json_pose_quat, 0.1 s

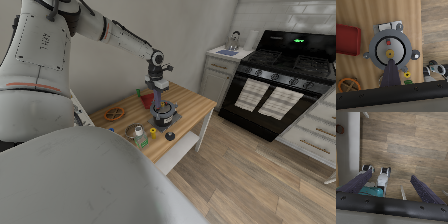R 312 -202 355, 0 0 -100, 0 -100 0, 128. L 450 457 160, 0 1 -100, -1 -100 -1, 0. Base. Head 45 42. Camera 129 59 564, 53 52 -67, 71 -71 0
{"right": {"position": [0.312, -0.202, 0.355], "rotation": [0.000, -1.000, 0.000, 0.000], "gripper": 0.128}, "left": {"position": [0.450, 0.457, 0.160], "rotation": [0.003, -1.000, 0.003, -0.002], "gripper": 0.000}, "base": [0.000, 0.000, 0.000], "head": [0.783, 0.732]}

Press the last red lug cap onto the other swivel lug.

{"left": {"position": [0.450, 0.457, 0.157], "rotation": [0.002, -1.000, 0.003, -0.001]}}
